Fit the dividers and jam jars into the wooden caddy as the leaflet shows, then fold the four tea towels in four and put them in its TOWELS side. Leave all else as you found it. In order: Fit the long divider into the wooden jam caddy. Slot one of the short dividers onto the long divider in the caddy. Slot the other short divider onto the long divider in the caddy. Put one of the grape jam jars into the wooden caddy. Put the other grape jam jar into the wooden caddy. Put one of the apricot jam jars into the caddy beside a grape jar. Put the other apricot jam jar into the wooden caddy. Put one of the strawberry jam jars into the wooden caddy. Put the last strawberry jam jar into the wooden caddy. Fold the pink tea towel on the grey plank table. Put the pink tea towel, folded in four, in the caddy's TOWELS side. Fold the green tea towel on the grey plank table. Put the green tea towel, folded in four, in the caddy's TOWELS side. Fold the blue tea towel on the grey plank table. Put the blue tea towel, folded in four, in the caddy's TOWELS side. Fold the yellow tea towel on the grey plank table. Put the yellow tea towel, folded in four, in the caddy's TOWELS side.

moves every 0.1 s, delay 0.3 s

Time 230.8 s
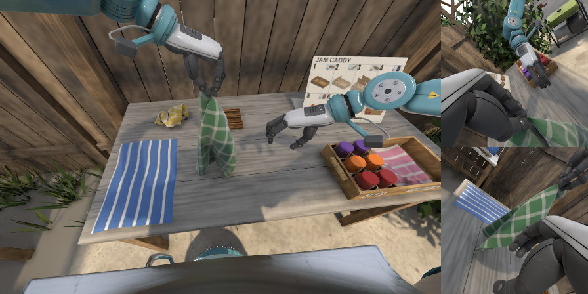C553 R544590318483598504405482525051t515514624i521580625m504580625e627529266 L495557332517598502402517489000t516464624i521450625m506452625e411503284

hold
hold
hold
hold
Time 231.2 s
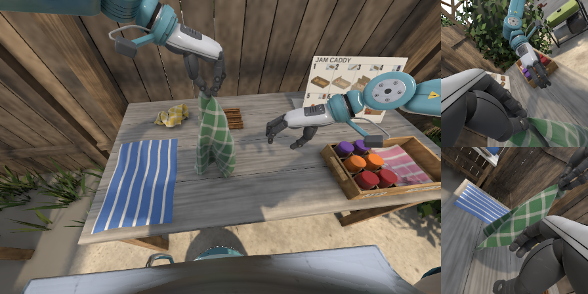C553 R544590318483598504405482525051t515514624i521580625m504580625e627529266 L495557332517598502402517489000t516464624i521450625m506452625e411503284

hold
hold
hold
hold
